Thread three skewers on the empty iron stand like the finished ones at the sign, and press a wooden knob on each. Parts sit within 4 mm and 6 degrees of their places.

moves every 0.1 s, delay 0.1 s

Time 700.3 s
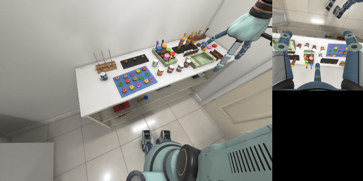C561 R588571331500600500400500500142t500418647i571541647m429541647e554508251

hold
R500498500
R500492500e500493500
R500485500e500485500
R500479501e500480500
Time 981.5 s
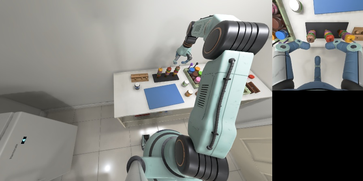C560 R586631395500600500408500538045t500469632i527515633m474515632e568538315

hold
hold
R500500500
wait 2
Rt500494506i505503506m495503506
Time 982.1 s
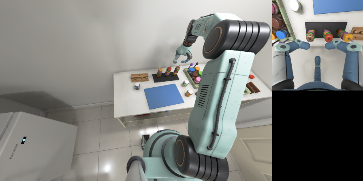C560 R586630395500600500408500538045t500469632i527515633m474515632e568537315

Rt500480513i519511513m481511514
Rt500462515i530517515m470518515
Rt500458508i534520509m466520509
Rt500469501i527516501m472516501
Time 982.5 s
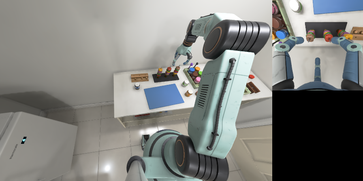C560 R586630395500600500408500538099t500441648i550528648m451528648e568537315

Rt500484498
hold
hold
R490500498500497500500t500506500i495497500m505497500
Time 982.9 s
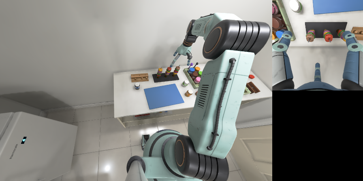C560 R586630395500600500408500538142t500418647i570540647m430541647e568537315

R479500497500493500500t500515500i490494500m510494500
R469499495501489499500t500512500i490494500m510494500
R461499493501487499500t500509499i491495499m509495499
R452498492502484500500t500505500i491495500m509495500
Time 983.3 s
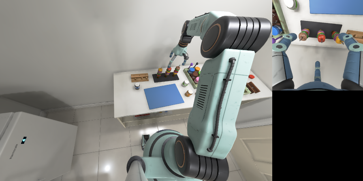C560 R576629393501600501404501527122t500431647i560535647m440535647e564534313

R447499492502482500500t500505500i490494500m509495500
R444499491501481500500t500505500i490494500m510494500
R444499491501481500500t500507500i490494500m510494500
R445501492501481499500t500508500i490494500m510494500
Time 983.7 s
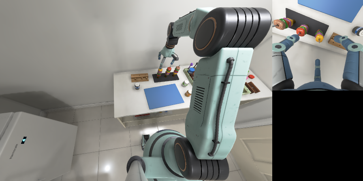C560 R553629390501600504400501501101t500438647i549528647m451528647e554529309

R446506491501481499500t500508500i490494500m510494500
R454520492502481500500t500508500i490494500m510494500
R465533495502481500500t500508500i490494500m510494500
R479546497501481500500t500508500i489494500m511494500
